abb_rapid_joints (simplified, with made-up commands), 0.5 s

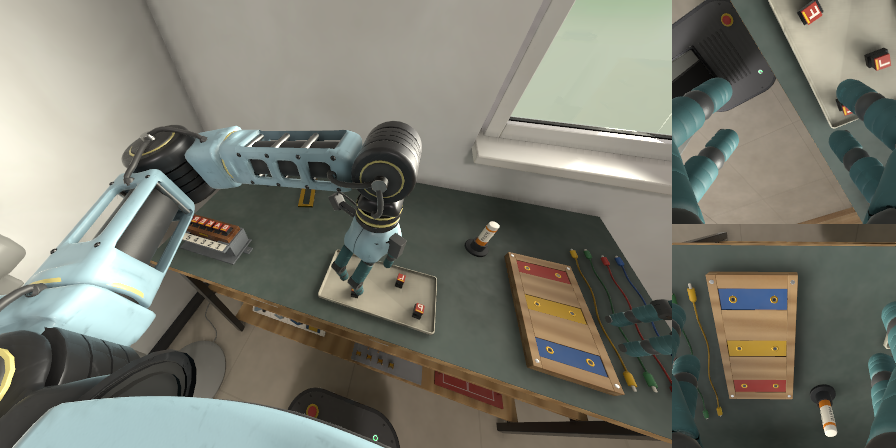R joints 33 111 -17 126 115 -93 -62, 325 -377 1052, 0 0 -100, 0 100 0, 112, tips 19 -66 131, 19 66 131, -19 66 131, -19 -66 131. L joints 93 27 -79 117 -82 100 62, 347 33 1006, 0 0 -100, 87 -50 0, 61, tips 19 38 131, 19 -38 131, -19 -39 132, -19 39 131. Torso joints 664. Base. Head 17 48. Camera 128 21 1363, 64 20 -74, 30 -95 0
T_ROB_R: MoveAbsJ [32.8,111.3,-16.7,126.2,114.9,-93.3,-62.1], v10, fine, tool0;
T_ROB_R: g_MoveTo 111.7;
T_ROB_R: Set_thumb [18.6,-65.8,131.2];
T_ROB_R: Set_index [18.6,65.7,131.2];
T_ROB_R: Set_middle [-18.6,65.7,131.2];
T_ROB_R: Set_ring [-18.6,-65.7,131.2];
T_ROB_L: MoveAbsJ [93.4,26.5,-79.2,117.5,-81.7,99.6,62.1], v10, fine, tool0;
T_ROB_L: g_MoveTo 60.7;
T_ROB_L: Set_thumb [18.6,38.5,130.9];
T_ROB_L: Set_index [18.6,-38.4,131.1];
T_ROB_L: Set_middle [-18.6,-38.7,131.5];
T_ROB_L: Set_ring [-18.6,38.7,131.2];
Set_torso [664.3];
Set_base [0.0,0.0,0.0];
Set_head [17.4,48.0];

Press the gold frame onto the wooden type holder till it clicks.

T_ROB_R: MoveAbsJ [32.7,111.2,-16.4,126.3,114.9,-93.3,-61.9], v200, fine, tool0;
T_ROB_L: MoveAbsJ [93.4,26.7,-79.2,117.6,-81.7,99.5,62.0], v150, fine, tool0;
T_ROB_L: g_MoveTo 60.9;
T_ROB_L: Set_thumb [18.6,37.8,131.2];
T_ROB_L: Set_index [18.6,-39.2,131.1];
T_ROB_L: Set_middle [-18.6,-39.0,131.5];
T_ROB_L: Set_ring [-18.6,39.1,131.2];
Set_base [1.7,7.3,7.9];
